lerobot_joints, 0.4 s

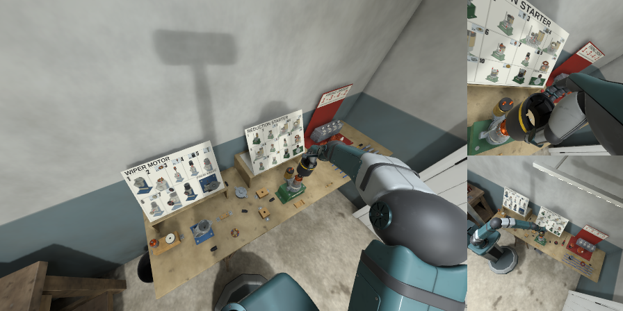R joints -44 42 83 18 -1, 534 484 343, 0 -1 -100, 70 71 -1, 69, tips 16 7 125, 24 91 125, 6 91 125. Torso joints 834. Base. Head 62 50. Camera -24 242 961, 30 57 -77, 88 -47 0
{"j1.pos": -44.3, "j2.pos": 41.8, "j3.pos": 83.3, "j4.pos": 18.4, "j5.pos": -1.1, "grip.pos": 72, "thumb_x.pos": 15.8, "thumb_y.pos": 6.6, "thumb_z.pos": 124.7, "index_x.pos": 23.8, "index_y.pos": 90.5, "index_z.pos": 125.3, "middle_x.pos": 6.3, "middle_y.pos": 90.7, "middle_z.pos": 125.3, "t1.pos": 833.6, "forward.pos": 0.0, "left.pos": 0.0, "turn_left.pos": 0.0, "pan.pos": 61.9, "tilt.pos": 49.9}

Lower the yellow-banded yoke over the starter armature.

{"j1.pos": -44.6, "j2.pos": 44.7, "j3.pos": 83.2, "j4.pos": 15.3, "j5.pos": -0.9, "grip.pos": 56, "thumb_x.pos": 17.3, "thumb_y.pos": 36.4, "thumb_z.pos": 120.5, "index_x.pos": 22.9, "index_y.pos": 74.9, "index_z.pos": 124.8, "middle_x.pos": 6.3, "middle_y.pos": 76.2, "middle_z.pos": 123.5, "t1.pos": 833.9, "forward.pos": 0.1, "left.pos": 0.0, "turn_left.pos": 0.0, "pan.pos": 61.9, "tilt.pos": 49.9}
